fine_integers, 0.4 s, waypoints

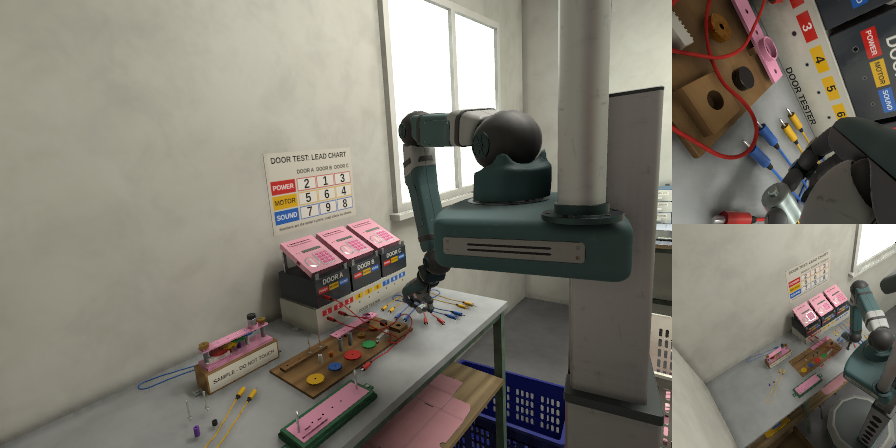R 361 -263 38, -8 -39 -92, 98 -21 0, 10, tips 17 29 106, 18 63 108, 6 44 68. Camera -76 733 527, 58 -79 -18, -81 -57 -10
36091,-26258,3814,22130,17903,-4619,972,1749,2896,10647,1766,6328,10787,617,4408,6768

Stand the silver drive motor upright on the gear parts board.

35181,-26023,4833,22240,17800,-4642,774,1775,3015,10530,1821,6018,10624,618,4411,6794
